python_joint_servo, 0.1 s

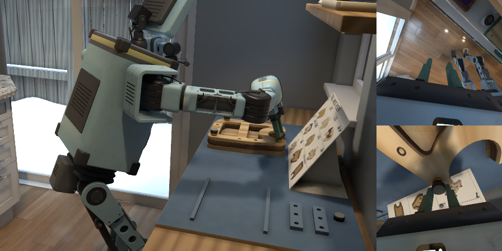R joints 106 38 -84 86 -115 98 -76, 599 -293 102, 19 -31 -93, 86 52 0, 30. L joints 123 68 -93 121 98 -95 -149, 406 324 155, 0 1 -100, -37 -93 -1, 35. Torso joints 449. Base. Camera -507 -1392 638, 49 81 -33, 87 -50 5
right.servo_j([1.856, 0.663, -1.466, 1.496, -2.012, 1.712, -1.320])
right.gripper.move(0.030)
left.servo_j([2.155, 1.188, -1.628, 2.110, 1.705, -1.652, -2.598])
left.gripper.move(0.035)
torso.move(0.449)
base.move(0.000, 0.000, 0.000)

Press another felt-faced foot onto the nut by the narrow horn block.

right.servo_j([1.850, 0.664, -1.466, 1.491, -2.008, 1.704, -1.322])
right.gripper.move(0.000)
